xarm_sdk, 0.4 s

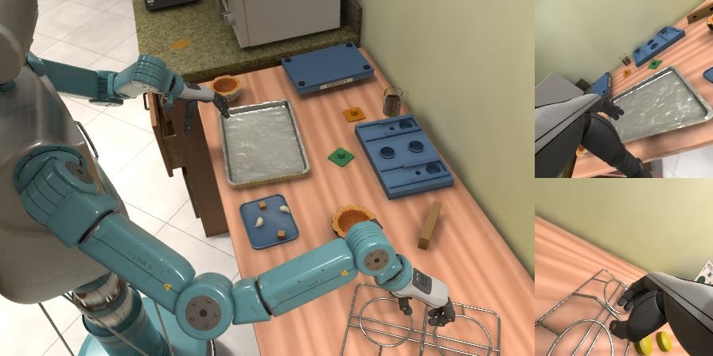R 509 -642 97, 0 1 -100, 65 -76 -1, 29, tips 15 26 124, 21 69 125, 4 71 125. L 437 67 127, 0 0 -100, -100 0 0, 96, tips 15 12 123, 21 -106 124, 4 -106 125. Base. Camera 86 -913 969, 32 61 -72, 84 -54 -9
right.set_servo_cartesian([508.7, -641.7, 96.7, -179.5, -0.2, 40.7])
right.set_gripper_position(254)
right.move_thumb(15.1, 26.4, 123.7)
right.move_index(21.1, 69.1, 125.2)
right.move_middle(4.2, 70.9, 125.0)
left.set_servo_cartesian([436.6, 66.6, 126.9, 179.9, 0.0, -90.0])
left.set_gripper_position(850)
left.move_thumb(15.2, 12.0, 123.1)
left.move_index(21.2, -105.7, 124.2)
left.move_middle(4.1, -106.2, 125.3)
base.move(0.0, 0.0, 0.0)

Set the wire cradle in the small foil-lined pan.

right.set_servo_cartesian([514.8, -651.2, 90.7, -180.0, 0.2, 39.2])
right.set_gripper_position(296)
right.move_thumb(14.5, 22.5, 124.1)
right.move_index(21.0, 71.8, 125.5)
right.move_middle(4.2, 71.4, 125.2)
left.set_servo_cartesian([436.4, 66.7, 127.0, 179.8, -0.1, -90.0])
base.move(0.0, 0.3, 0.0)
